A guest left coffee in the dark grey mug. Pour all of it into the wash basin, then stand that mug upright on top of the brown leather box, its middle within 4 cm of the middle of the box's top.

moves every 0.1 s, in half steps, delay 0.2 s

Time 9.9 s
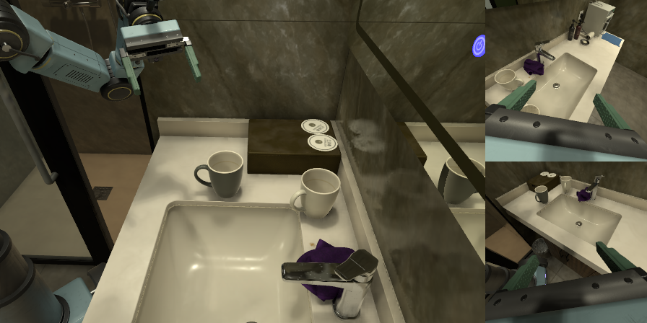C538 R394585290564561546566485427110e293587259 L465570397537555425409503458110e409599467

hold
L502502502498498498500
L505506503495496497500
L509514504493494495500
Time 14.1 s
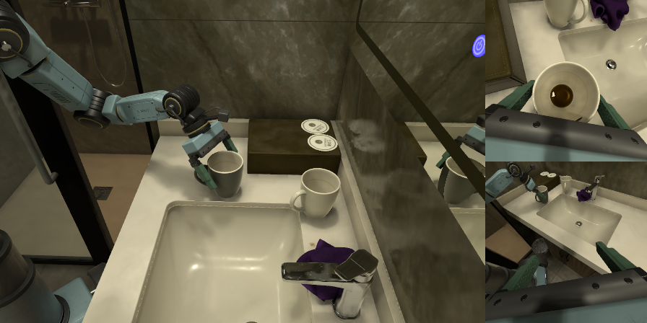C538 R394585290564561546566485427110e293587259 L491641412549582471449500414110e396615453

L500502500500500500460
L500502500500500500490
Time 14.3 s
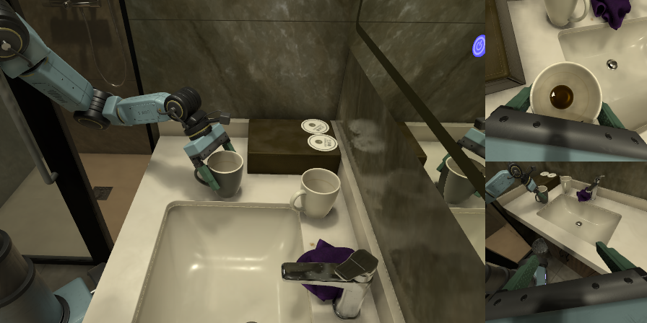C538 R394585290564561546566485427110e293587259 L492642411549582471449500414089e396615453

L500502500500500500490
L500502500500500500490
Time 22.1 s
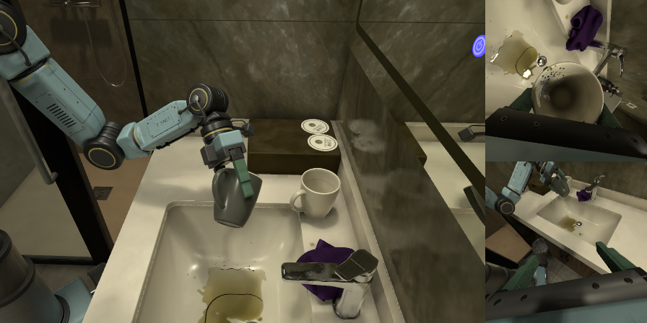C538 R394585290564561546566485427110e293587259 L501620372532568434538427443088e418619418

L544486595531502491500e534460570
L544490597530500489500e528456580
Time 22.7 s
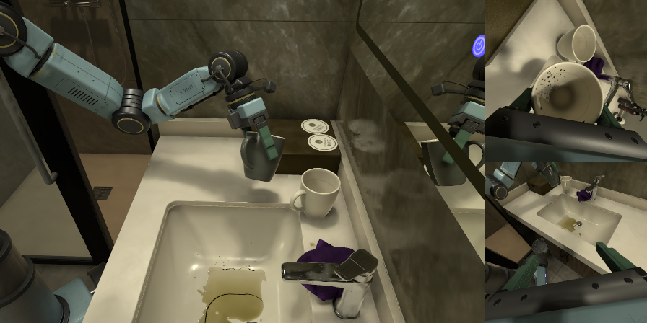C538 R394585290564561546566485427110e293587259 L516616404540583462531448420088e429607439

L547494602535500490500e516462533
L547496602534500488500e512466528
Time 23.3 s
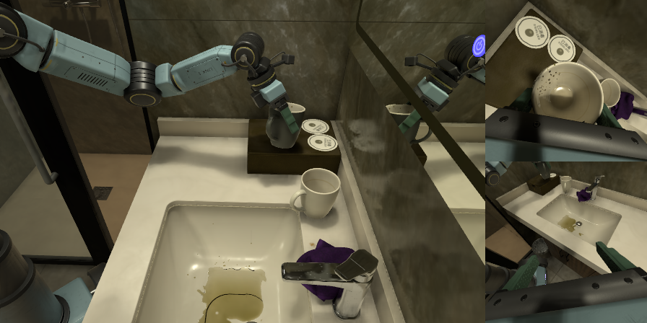C538 R394585290564561546566485427110e293587259 L532615437550587496526480406088e434593451

L523518550519500494500e502474520
L512524528511500495500e498488511
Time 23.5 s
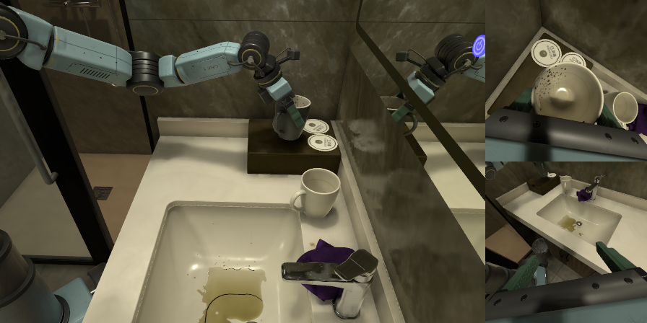C538 R394585290564561546566486427110e293587259 L537616447553585506526491404088e436588455

L504524509
L500520502
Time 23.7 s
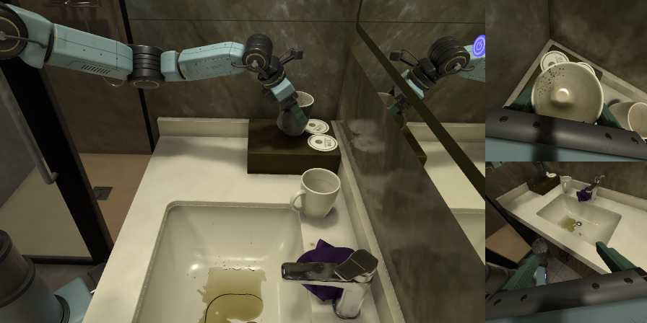C538 R394585290564561546566485427110e293587259 L540617453555583513526498403088e436585457

L500512498
L500504498
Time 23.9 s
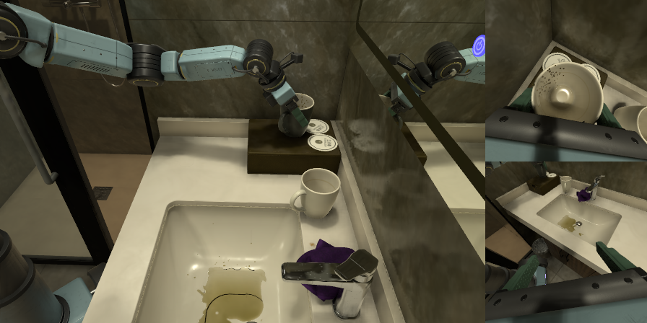C538 R394585290564561546566485427110e293587259 L540620455556582515526500403088e436585457

hold
hold
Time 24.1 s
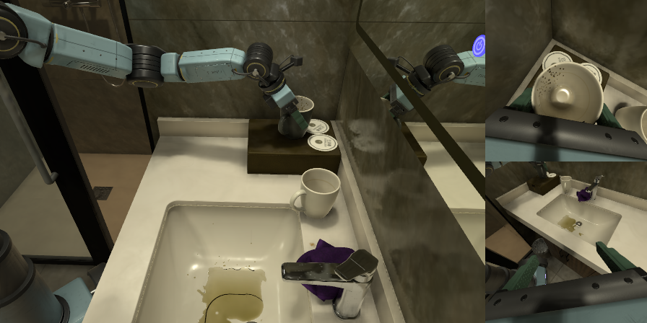C538 R394585290564561546566485427110e293587259 L540622455556582514526500403088e436586457

L500506500500500502522
hold
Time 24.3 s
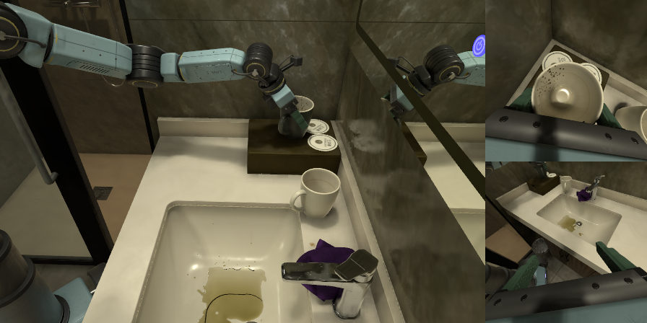C538 R394585290564561546566485427110e293587259 L540622455556582515526500403088e436586457

L500504500
hold
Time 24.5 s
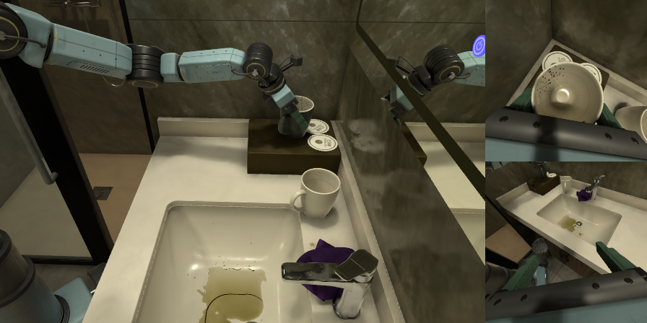C538 R394585290564561546566485427110e293587259 L540622455556582515526500403094e436586457

L496496499
L493488497
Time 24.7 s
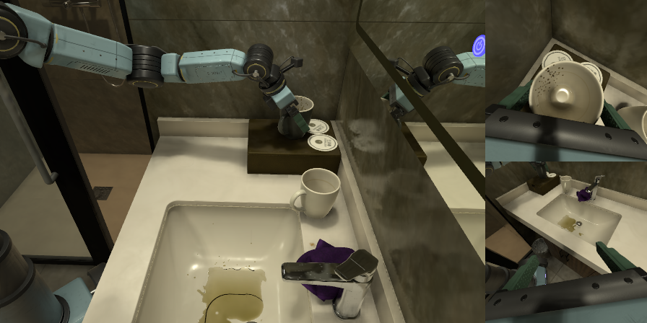C538 R394585290564561546566486427110e293587259 L541622455555582515526500403110e436586457

L489474498
L483458498
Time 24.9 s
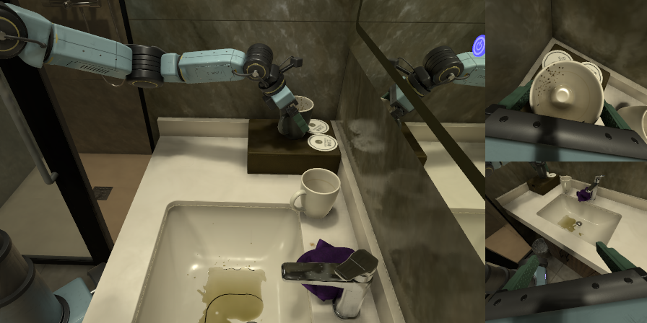C538 R394585290564561546566485427110e293587259 L540622455555582515526500403110e436586457

L483442496
L489426496
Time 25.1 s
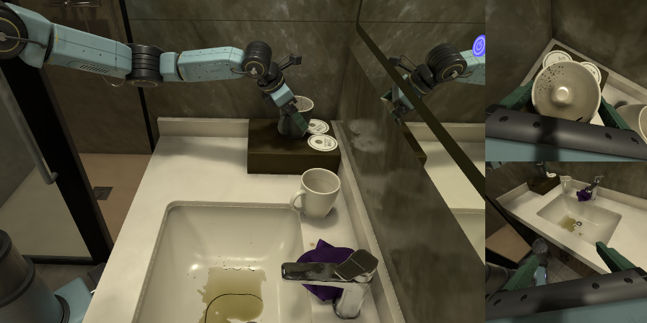C538 R394585290564561546566486427110e293587259 L539620454555582515526500403110e435585458

L495414489
L499412476
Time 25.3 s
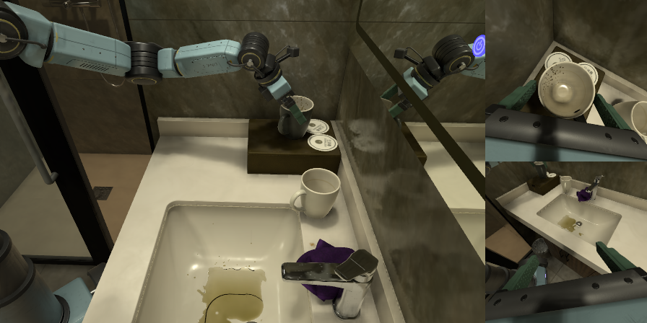C538 R394585290564561546566485427110e293587259 L537614454555582515526500403110e434584460

L503418458
L505430439
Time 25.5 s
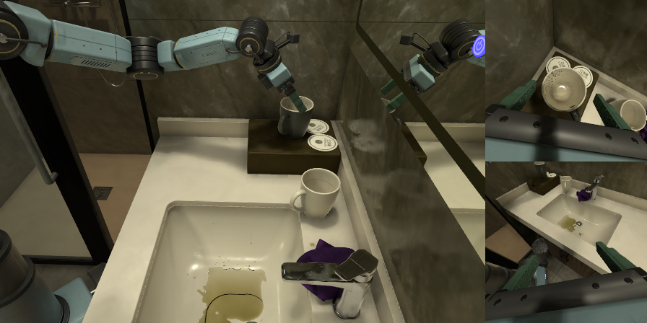C538 R394585290564561546566485427110e293587259 L536604453555582515526500403110e436581461

L504446438
L504464454
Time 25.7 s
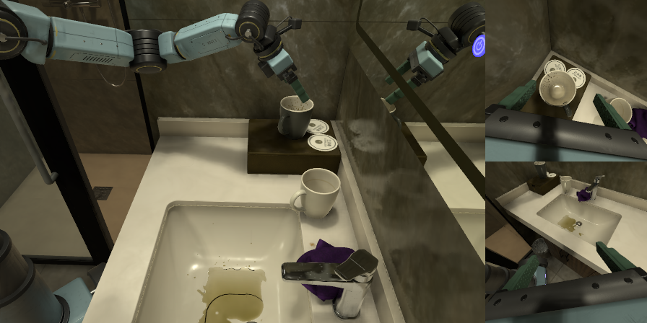C538 R394585290564561546566485427110e293587259 L536595449555582515526500403110e438576461

L503480475500502500500
L502492489
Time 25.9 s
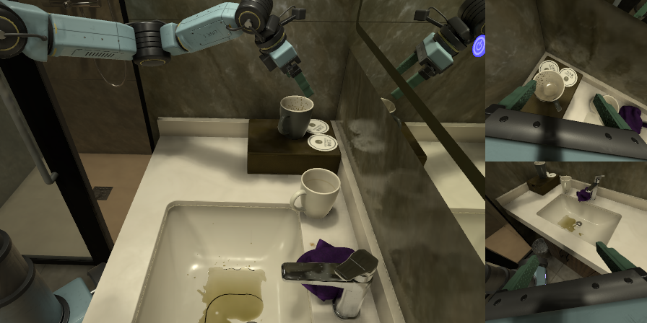C538 R394585290564561546566485427110e293587259 L537589442555582515526500403110e441571460

hold
hold
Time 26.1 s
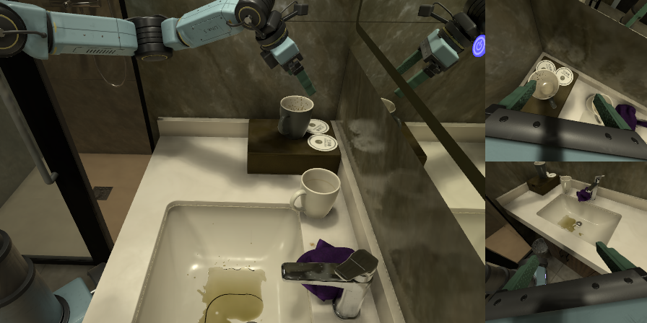C538 R394585290564561546566485427110e293587259 L537586439555582515526500403110e443568459

hold
hold
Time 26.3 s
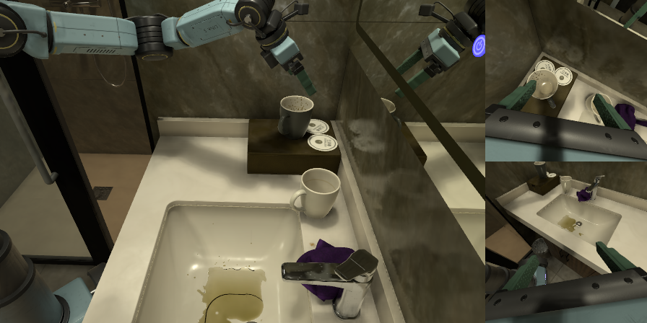C538 R394585290564561546566485427110e293587259 L537586438555582515525500403110e443568459

hold
hold
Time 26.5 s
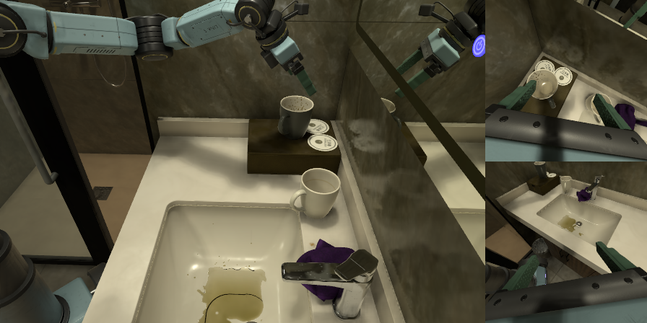C538 R394585290564561546566485427110e293587259 L537586438555582515525500403110e443568459

hold
hold
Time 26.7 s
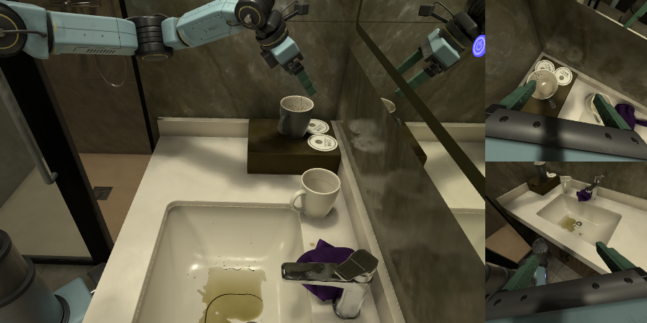C538 R394585290564561546566485427110e293587259 L537586438555582515525500403110e443568459

hold
hold
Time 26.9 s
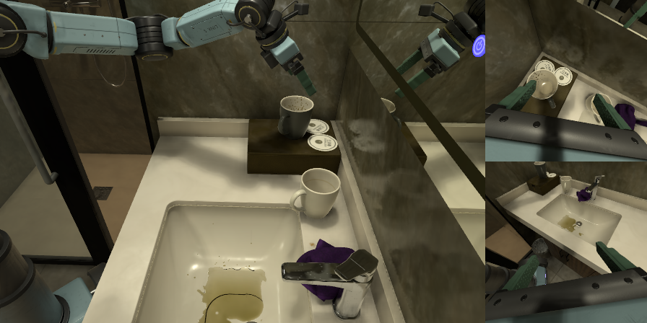C538 R394585290564561546566485427110e293587259 L537586438555582515525500403110e443568459

hold
hold
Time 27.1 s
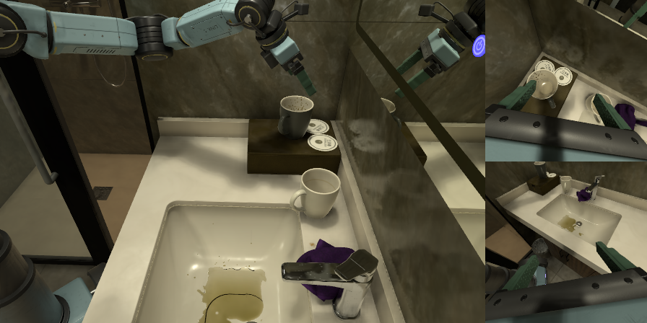C538 R394585290564561546566485427110e293587259 L537586438555582515525500403110e443568459

hold
hold
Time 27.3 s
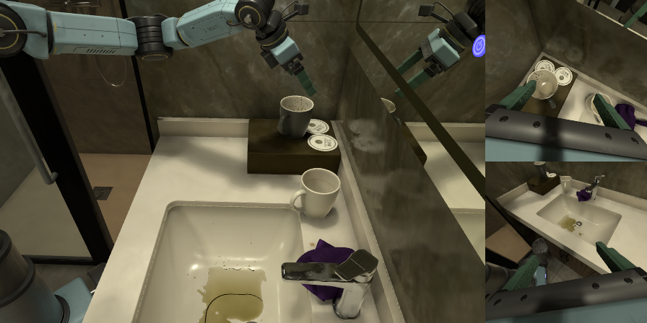C538 R394585290564561546566485427110e293587259 L537586438555582515525500403110e443568459

hold
hold
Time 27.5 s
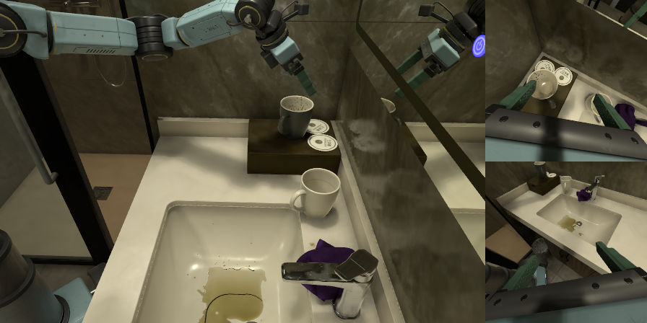C538 R394585290564561546566485427110e293587259 L537586438555582515525500403110e443568459

done
